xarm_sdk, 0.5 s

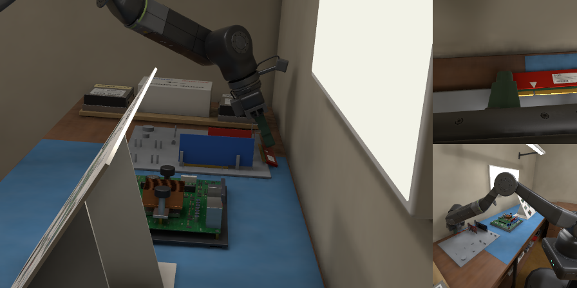R 849 -148 786, 38 -24 -89, -54 -84 0, 0. Base. Camera -111 -1315 1171, 56 79 -26, 83 -56 7
arm.set_servo_cartesian([848.6, -148.1, 785.6, -179.9, -26.9, -32.8])
arm.set_gripper_position(0)
base.move(0.0, 0.0, 0.0)

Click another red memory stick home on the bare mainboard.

arm.set_servo_cartesian([847.5, -125.8, 784.4, -179.9, -26.8, -32.8])
arm.set_gripper_position(1)
